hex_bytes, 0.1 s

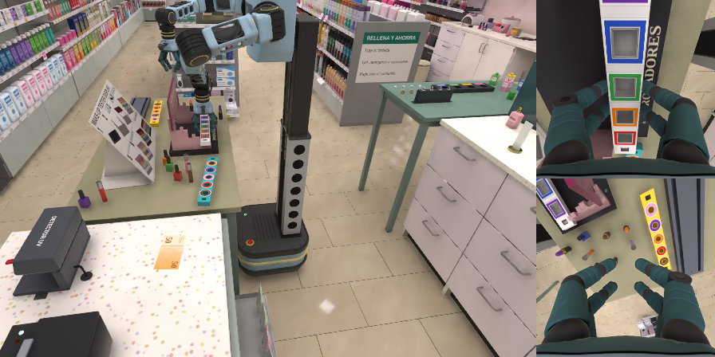R -446 458 1536, -2 100 0, -98 -2 20, 24, tips 19 -20 131, 19 20 131, -19 20 131, -19 -20 131. L -267 652 1290, -1 100 0, 99 1 17, 35, tips 19 25 129, 19 -27 130, -19 -26 130, -19 25 130. Base. Camera 1610, 2 58 81, 100 -3 0

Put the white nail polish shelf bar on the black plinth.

800800800800800800C928008008008008008008008008008008008007FF7FE7F4800800800B238008368008007BF8008007BE800800842800800800800
